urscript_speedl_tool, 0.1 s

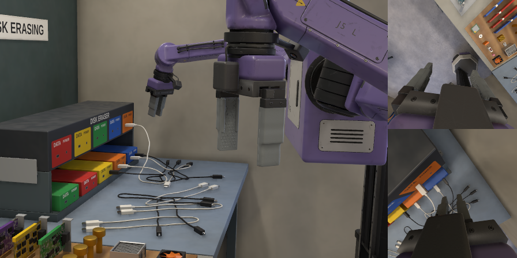R -132 234 1830, -20 97 16, 64 0 77, 23. L 73 132 674, 0 100 0, -43 0 90, 94. Base. Camera 1292, 0 16 99, 100 -2 0

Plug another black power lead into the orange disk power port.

speedl(in_tool([-0.048, 0.133, 0.120, -0.34, 0.02, 1.38]), a=5) # right
rq_move(193) # right
speedl(in_tool([0.000, 0.000, 0.000, 0.00, 0.00, 0.00]), a=5) # left
rq_move(0) # left
set_base([0.000, 0.000, 0.00])
